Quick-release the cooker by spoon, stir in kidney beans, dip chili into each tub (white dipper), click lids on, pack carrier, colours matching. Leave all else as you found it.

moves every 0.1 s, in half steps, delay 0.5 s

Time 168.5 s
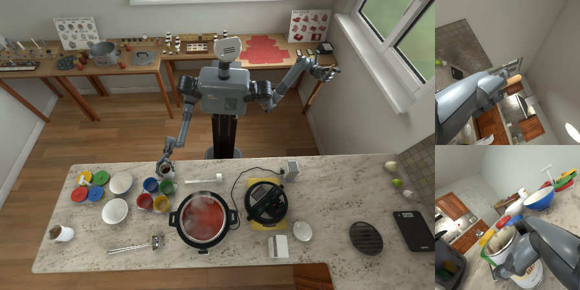C559 R416800380543526414411500455063t517501624i527579624m506582625r484584621e451767511 L646683467451465420415500552000t557401577i525454557m506456553r486458547e590765493

R531434458501502508500e503514473
R544440441502502512500e510526453
R552442429506502515500t501526500i499484498r500496499e512534436
R556442427506500515500e491530431
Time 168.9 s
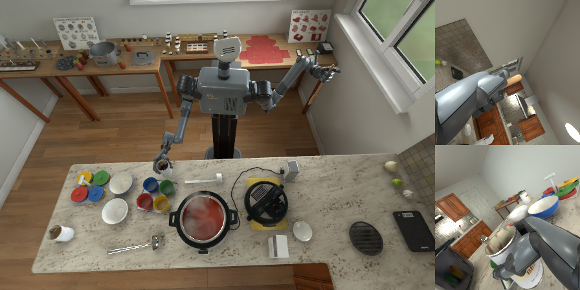C559 R416785380544527414411500455063t517501624i527579624m506582625r484584621e448764515 L646683467451465420415500552000t557401577i525454557m506456553r486458547e590765493

R554442428504500516500e460522429
R550440428504500516500e452518420
R545440427504502516500e466518406
R544438425506502515500
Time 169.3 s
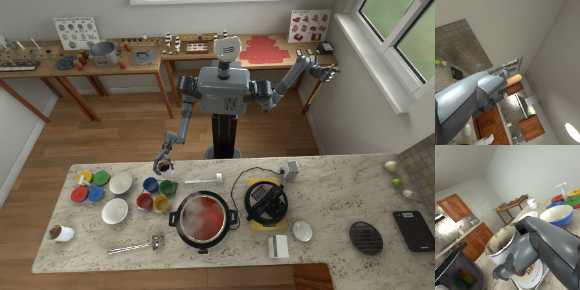C559 R423771370541531414411494456063t517501624i527579624m506583625r484584621e449767510 L646683467451465420415500552000t557401577i525454557m506456553r486458547e590765493

R544438425506500517500 L502500499
R544436424506500517500
R542440424506500517500
R539444423505500518500e497484390
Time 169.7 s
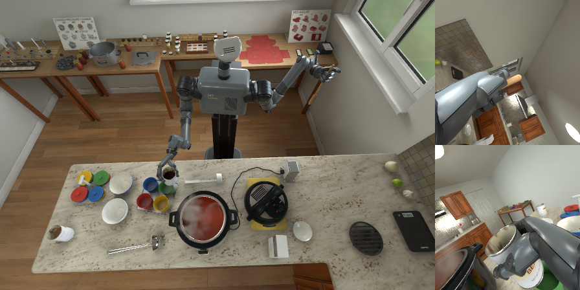C559 R434759355536539415411485456062t517503624i527580625m506583625r484585621e443773494 L646683467451465420415500552000t557401577i525454557m506456553r486458547e590765493

R538460419505496519500e493476396
R538474413506492521500e491468403
R540488408509486524500
R541498405510484526500
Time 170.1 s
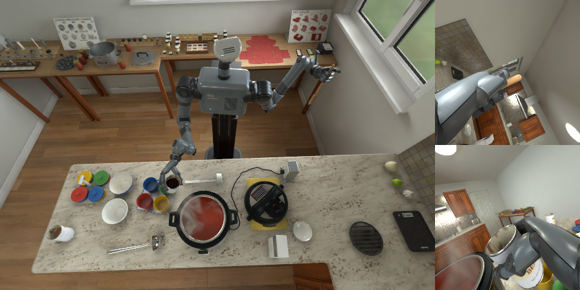C559 R443747338530546417413477456062t517503624i527580625m506583625r484585621e441775470 L646683467451465420415499552000t557401577i525454557m506456553r486458547e590765493

R529502431505488519500
R515502471501494508500
R501500497501498502500
hold
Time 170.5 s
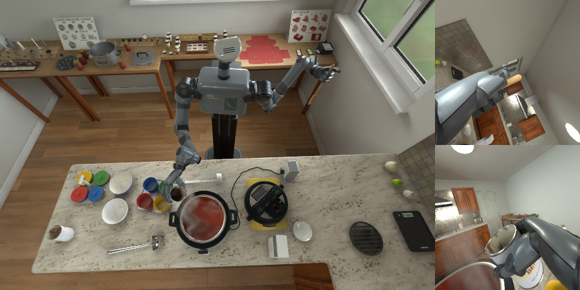C559 R452740320525554420420466451062t517503624i527580625m506583625r484585621e440770447 L646683467451465420415500552000t557401577i525454557m506456553r486458547e590765493

hold
hold
hold
hold
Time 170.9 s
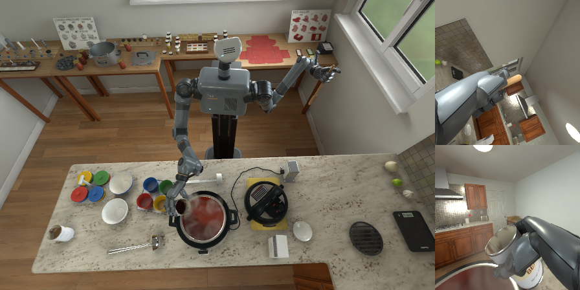C559 R457741308524560424427459445062t517503624i527580625m506583625r484585621e439764435 L646683466451466420415499552000t557401577i525454557m506456553r486458547e590765493

hold
R505494502504500516500
R511490500508500531500
R512486498510500539500
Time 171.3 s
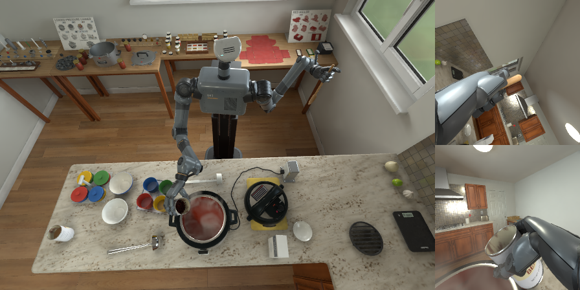C559 R456740309524560424427459445062t517503624i527580625m506583625r484585621e439764435 L646683467451465420415500552000t557401577i525454557m506456553r486458547e590765493

R514488497510500539500e484480476
R514488497510500537500e484480476
R512488498508500538500
R513486499509500540500
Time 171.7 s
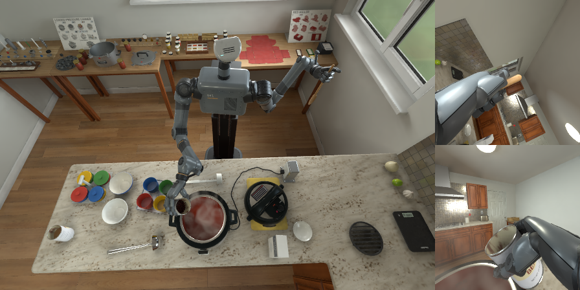C559 R457740309520563425431455444062t517503624i527580625m506583625r484585621e439763434 L646683467451465420415500552000t557401577i525454557m506456553r486458547e590765493

R513488499510500539500
R515490499510500537500
R516492498510498537500
R518494497510498537500
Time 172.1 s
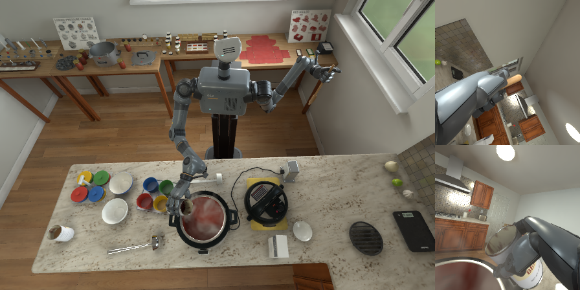C559 R459738308500571430445441440062t517503624i527580625m506583625r484584621e436759429 L646683467451465420415499552000t557401577i525454557m506456553r486458547e590765493

R518494497508500538500
R518494497508500538500
R520496497510500537500e500476478
R522496496510500539500
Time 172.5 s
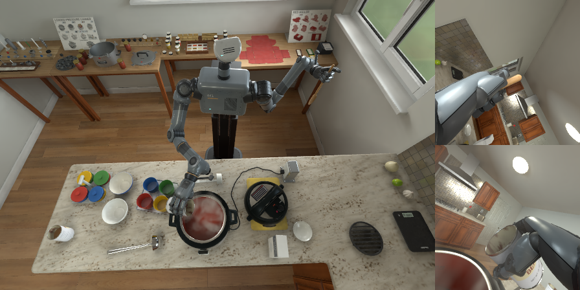C559 R461736308480573435464432436062t517503624i527580625m506583625r484584621e436755424 L646683467451465420415500552000t557401577i525454557m506456553r486458547e590765493

R522498496509500540500
R522498496508500538500
R522496496510500537500
R525498497510500537500
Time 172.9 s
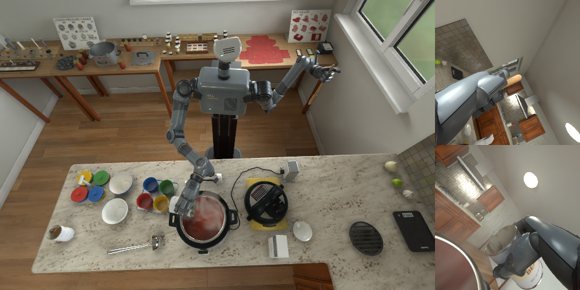C559 R464735307460569439483429431062t517503624i527580625m506583625r484584621e436752420 L646683467451465420415500552000t557401577i525454557m506456553r486458547e590765493

R525498497510500537500
R524498495510500537500
R524500495508498538500
R524500495508498538500
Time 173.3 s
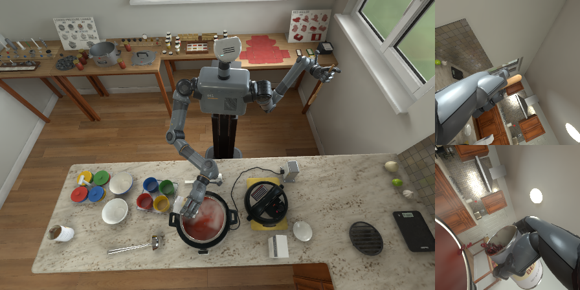C559 R468735306441558444503432427062t517503624i527580625m506583625r484584621e437747416 L646683467451465420415500552000t557401577i525454557m506456553r486458547e590765493

R522500496509500535500
R514500497506500521500
R504500500
hold
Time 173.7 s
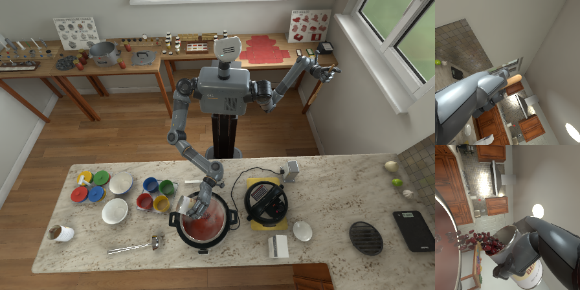C559 R472734305427543447521441422062t517503624i527580625m506583625r484584621e440744412 L646683467451465420415500552000t557401577i525454557m506456553r486458547e590765493

hold
hold
hold
hold
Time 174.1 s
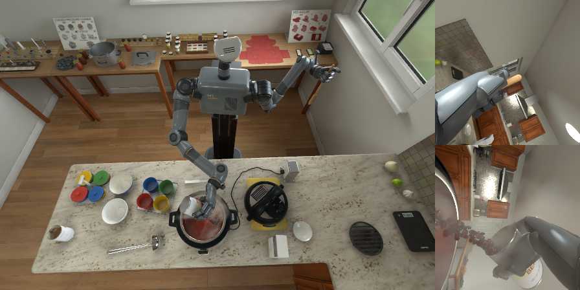C559 R476734304419530449533450420062t517503624i527580625m506583625r484584621e443741410 L646683467451465420415499552000t557401577i525454557m506456553r486458547e590765493

hold
hold
hold
R490500502496500484500 L484498457500514496500
